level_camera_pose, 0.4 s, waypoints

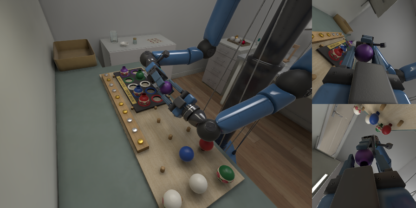R 61 327 473, 38 10 -92, 62 71 33, 63. L 64 328 468, -61 -17 78, 62 -71 33, 52. Base. Camera 511, 4 66 75, 100 -7 0
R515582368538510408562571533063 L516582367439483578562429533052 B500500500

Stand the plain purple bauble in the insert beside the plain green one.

R515582368538510408562571533047 L516582367439483578562429533074
